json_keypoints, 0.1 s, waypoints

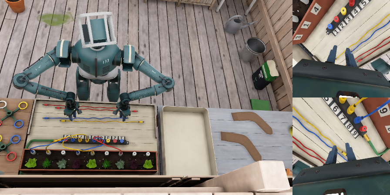R 381 -155 134, 28 1 -96, 83 -49 24, 27. L 395 194 191, 27 0 -96, -81 -55 -22, 27. Base. Camera 1037 92 1775, -45 15 -88, 3 99 16
{"right": {"points": [347.0, -155.3, 248.9, 361.5, -142.9, 128.1, 400.8, -166.2, 139.6]}, "left": {"points": [362.8, 193.7, 306.7, 375.5, 180.7, 185.8, 413.7, 206.5, 196.3]}, "base": [0.0, 0.0, 0.000]}

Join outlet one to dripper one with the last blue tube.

{"right": {"points": [346.6, -180.5, 241.3, 348.6, -190.0, 119.4, 391.3, -206.6, 130.5]}, "left": {"points": [354.0, 170.5, 282.3, 353.9, 179.0, 160.3, 395.4, 198.9, 170.8]}, "base": [-0.1, -0.1, 0.000]}
